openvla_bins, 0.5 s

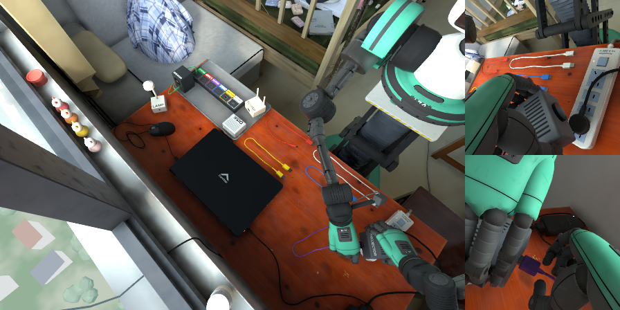R 359 277 721, 36 44 82, 1 88 -47, 12, tips 17 28 107, 18 66 108, 6 44 74, -10 40 66, -21 39 59. L 445 269 695, 1 42 91, -4 91 -42, 69, tips 15 -6 124, 22 -90 126, 5 -90 125, -12 -90 122, -27 -92 108. Base. Camera 878, -3 -41 -91

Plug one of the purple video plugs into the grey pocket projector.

128 128 128 128 128 128 5 129 130 128 129 123 128 128 128 128 128 128 128 128 128 128 128 128 128 128 128 128 144 129 128 128 128 128 128 128 128 128 128 128 128 128 127 127 128 128 128
